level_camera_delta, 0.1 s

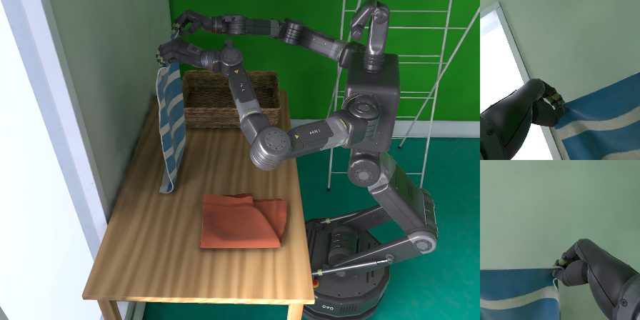R -233 554 1435, -79 45 -42, -61 -68 41, 0, tips 16 38 125, 22 50 126, 2 46 124, -13 47 122, -27 49 110. L -238 553 1206, -80 54 25, 57 82 4, 0, tips 15 -47 120, 20 -62 126, 4 -59 126, -12 -52 122, -28 -54 109. Base. Camera 1080, 0 62 78, 100 0 0

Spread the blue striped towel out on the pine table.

R514513500501498497500t504534483i497479490m502493496l500500500 L514514500500501496500t505480489i500520492m501510495r500500500 B500500500
